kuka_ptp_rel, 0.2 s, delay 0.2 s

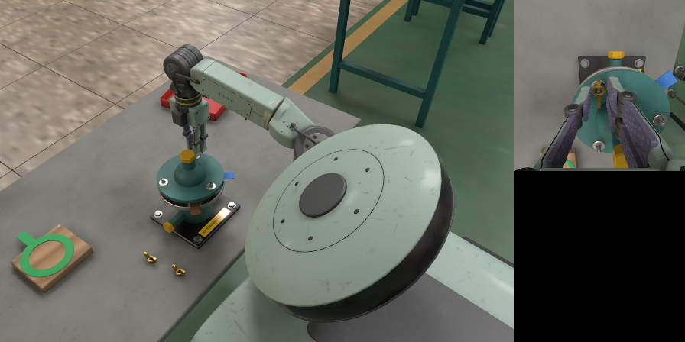R joints 71 116 -83 79 -66 102 96, 713 -253 190, 0 0 -100, -99 -10 0, 20. Torso joints 592. Base. Camera -16 302 1004, 48 -52 -71, -74 -67 0

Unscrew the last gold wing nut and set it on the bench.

PTP_REL {A1 -0.01, A2 0.00, A3 -0.02, A4 -0.08, A5 0.02, A6 0.06, A7 -0.02}
GRIP(0.0)
